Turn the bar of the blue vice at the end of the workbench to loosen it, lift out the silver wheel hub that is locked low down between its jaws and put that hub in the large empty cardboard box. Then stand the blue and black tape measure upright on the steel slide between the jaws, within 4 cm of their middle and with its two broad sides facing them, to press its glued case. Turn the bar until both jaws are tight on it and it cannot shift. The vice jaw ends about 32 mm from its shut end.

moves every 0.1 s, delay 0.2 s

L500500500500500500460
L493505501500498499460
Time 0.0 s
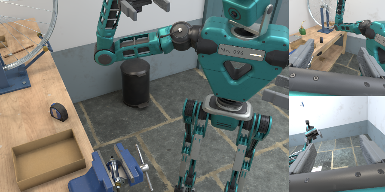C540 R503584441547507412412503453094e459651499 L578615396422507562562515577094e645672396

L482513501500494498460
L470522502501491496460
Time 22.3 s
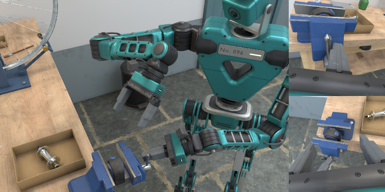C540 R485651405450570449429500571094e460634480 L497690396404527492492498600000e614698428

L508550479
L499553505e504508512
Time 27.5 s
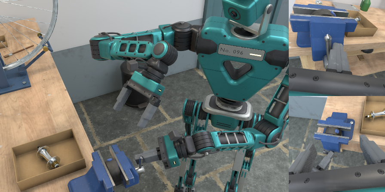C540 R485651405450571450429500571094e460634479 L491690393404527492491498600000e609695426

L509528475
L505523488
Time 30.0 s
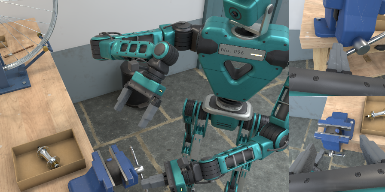C540 R485652405450571450429500571094e460634479 L494703382403521488487500599000e612695424

hold
hold
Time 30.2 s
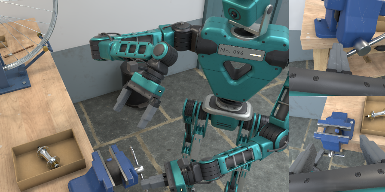C540 R485652405450571450429500571094e460634479 L494703382403521488487500599000e612695424

hold
L508498503501501497500
L518494506501502494540
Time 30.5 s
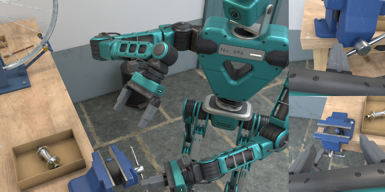C540 R485652405450571450429500571094e460634479 L494703382403521488487500599000e612695424

L528488509501501492540
L533479508501499491540
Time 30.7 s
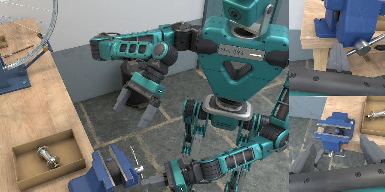C540 R485652405450571450429500571094e460634479 L496702382404524489488500599000e615696424

L530470504502498488540e506503502
L524464499502497485540e486497503
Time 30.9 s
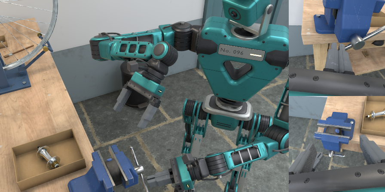C540 R485652405450571450429500571094e460634479 L503699385405530489489500599013e620698424

L517469497502497486540e479494502
L512478497502498490540e482494501
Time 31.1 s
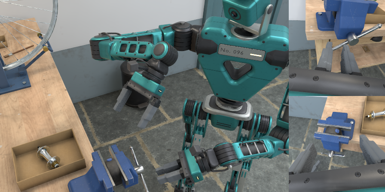C540 R485652405450571450429500571094e460634479 L510692385409540488487500599031e618697425

L506488498501499495540e489496500
L501496500500500499540
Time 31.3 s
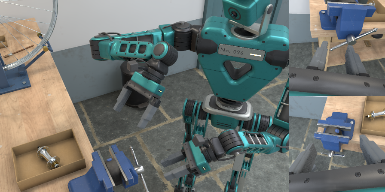C540 R485652405450571450429500571094e460634479 L513686384414549487485500599049e614696425

hold
L500500500
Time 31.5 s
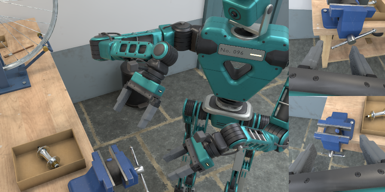C540 R485652405450571450429500571094e460634479 L514684384415551486484500599067e613696425

hold
hold
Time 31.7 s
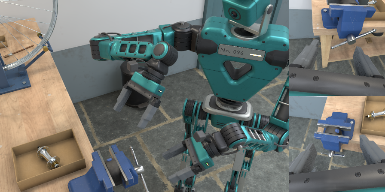C540 R485652405450571450429500571094e460634479 L514684384415551487485500599085e613696425

hold
hold
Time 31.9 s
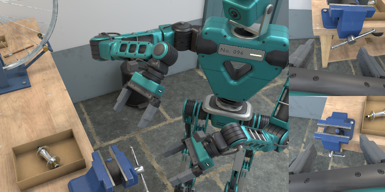C540 R485652405450571450429500571094e460634479 L514684384415551487485500599093e613696425

hold
hold
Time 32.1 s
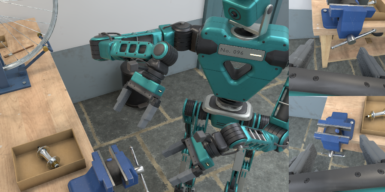C540 R485652405450571450429500571094e460634479 L514684384415550487485500599093e613696425

hold
hold
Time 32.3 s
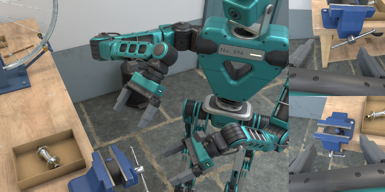C540 R485652405450571450429500571094e460634479 L514684384415550487485500599093e613696425

hold
hold
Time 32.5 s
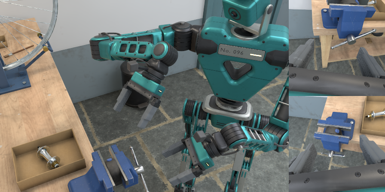C540 R485652405450571450429500571094e460634479 L514684384415551487485500599093e613696425

hold
hold
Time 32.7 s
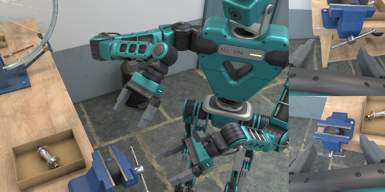C540 R485652405450571450429500571094e460634479 L514684384415551487485500599093e613696425

done
